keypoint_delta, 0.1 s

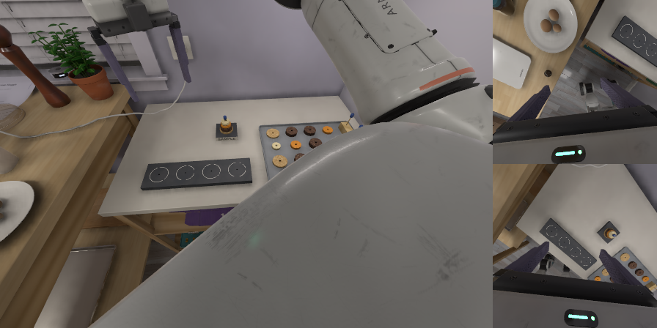R -213 226 419, 0 100 0, 77 0 64, 128. L -419 200 30, 0 100 0, 74 0 67, 128. Base. Head -42 53. Camera 516, 0 80 60, 100 0 0

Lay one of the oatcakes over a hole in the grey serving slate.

R532520498523501536477501465 L501500500 B500500500 E501500
